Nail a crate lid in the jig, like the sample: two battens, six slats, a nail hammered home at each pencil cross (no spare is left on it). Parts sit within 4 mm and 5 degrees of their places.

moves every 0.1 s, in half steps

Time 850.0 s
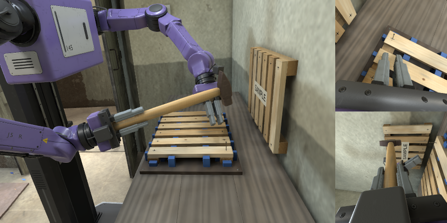C521 R485551377597481518521597489025e398506314 L536574402510577437401500484026e494489500

R463470494 L483456617484508499533
R480502501502498497500 L479450631479508498500
R524638507493500542500 L478448632478508500500
R552740509488500571500e532586524 L479450631478510500500
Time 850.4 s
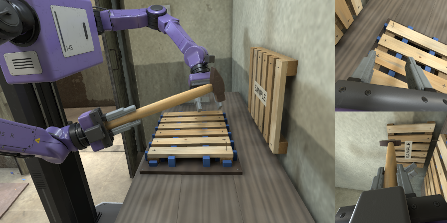C521 R481552376597482518520597490025e397505314 L533567421509571430401500488059e492488524

R526614501496502531500e512544511 L480452629478510500500
R477404494505500465500e487470491 L480450632478510500500
R451320493509500444500e473432479 L479450633478510500500
R467368499506500456500e483456486 L475446636479510498500
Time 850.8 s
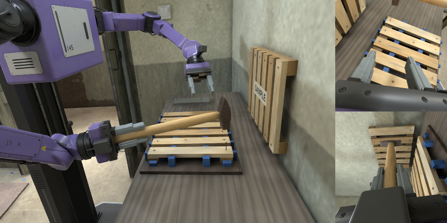C521 R483557375598487518515598489025e397505314 L530559441505562422400499492059e482492547

R513576509498500518500e512536508 L475448636479510498500
R549720509489500565500e527582524 L479450633478508500500
R529610500496500531500 L483452631478508500500
R480402494508500464500 L482450633478510500500
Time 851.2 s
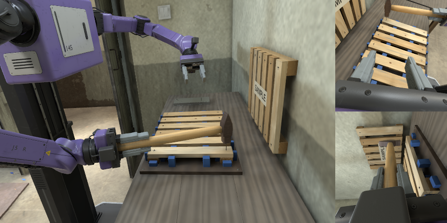C521 R486571377598499518503599487025e400513316 L527551462502553415400499497059e467494562

R452320492511500445500 L478448635478510500500
R467368499506500456500 L474446637478510500500
R513580509496500519500 L475448636478510500500
R549730514489500570500e529584525 L481452627479508498500
